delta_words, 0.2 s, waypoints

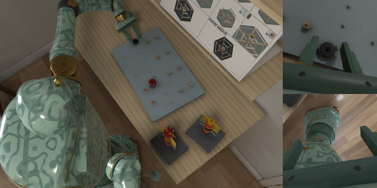R -126 894 71, 0 100 0, 10 0 -99, 110. L -164 1137 808, 42 69 -58, -81 1 -59, 43. Base. Camera 1187, -10 92 39, 99 11 0

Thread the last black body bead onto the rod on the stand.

R right 0 L right 1 down 9 tipaway 1 ccw 1 B500500500
